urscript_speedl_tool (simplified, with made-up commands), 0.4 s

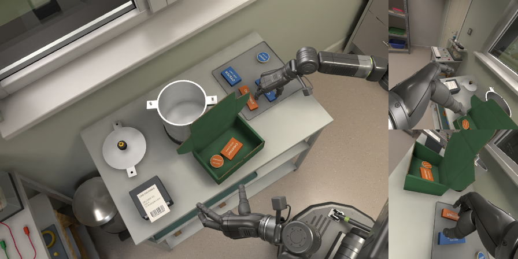R 158 1195 624, -9 100 0, -98 -9 -15, 42, tips 15 8 125, 14 85 126, 6 44 74, -10 40 66, -22 39 59. L -20 882 175, -38 56 74, 90 3 44, 96, tips 15 12 123, 24 -105 124, 6 -106 125, -10 -40 67, -21 -39 59. Base. Camera 1294, -9 92 38, 99 10 0

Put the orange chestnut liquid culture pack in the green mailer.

right: speedl(in_tool([-0.092, 0.092, 0.091, 0.11, -0.34, -0.50]), a=5)
right: rq_move(144)
right: set_thumb([0.000, 0.000, 0.000])
right: set_index([0.000, 0.000, 0.000])
right: set_middle([0.000, 0.000, 0.000])
right: set_ring([0.000, 0.000, 0.000])
right: set_little([0.000, 0.000, 0.000])
left: speedl(in_tool([0.000, 0.000, 0.001, 0.00, 0.00, 0.00]), a=5)
left: rq_move(0)
left: set_thumb([0.000, 0.000, 0.000])
left: set_index([0.000, 0.000, 0.000])
left: set_middle([0.000, 0.000, 0.000])
left: set_ring([0.000, 0.000, 0.000])
left: set_little([0.000, 0.000, 0.000])
set_base([0.000, 0.000, 0.000])
